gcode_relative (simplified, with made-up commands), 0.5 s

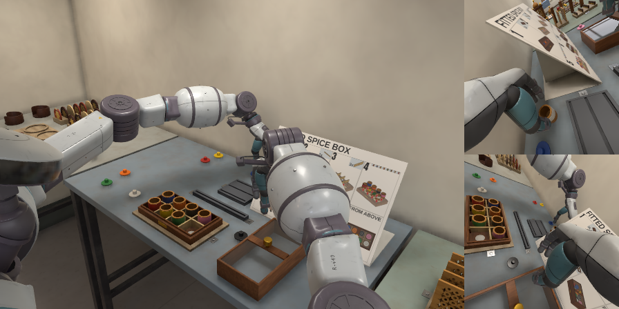R 773 110 944, 0 0 -100, 45 89 1, 52, tips 21 22 154, 34 94 155, 9 94 155. L 982 370 878, 0 0 -100, -54 84 0, 52, tips 21 -22 153, 30 -94 155, 5 -95 155. Base. Camera 238 -608 1511, 47 77 -43, 86 -51 1

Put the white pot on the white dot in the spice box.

T1 G91 G1 X0.0 Y0.0 Z0.0 A0.0 B0.0 C0.0 S52.5
T2 G91 G1 X0.0 Y-0.3 Z-23.8 A0.0 B0.0 C0.0 S35.4
T2 M100 (thumb) 0.7 -9.9 0.0
T2 M100 (index) 0.0 8.9 0.0
T2 M100 (middle) 0.9 8.9 0.0
